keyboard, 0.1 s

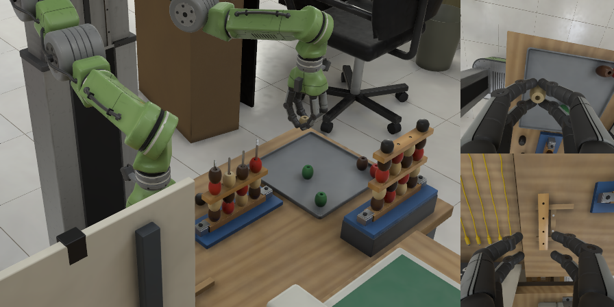R -113 888 990, 0 100 0, 74 0 68, 45, tips 18 -30 147, 18 31 146, -18 31 146, -18 -31 146. L 206 932 1507, 1 100 0, 77 -1 -63, 0, tips 19 8 146, 18 -7 146, -18 -7 146, -18 9 146. Base. Camera 1019, 1 57 82, 100 -3 0

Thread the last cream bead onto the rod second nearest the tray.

L> a11 r11 s18 e1 index 0 -1 1
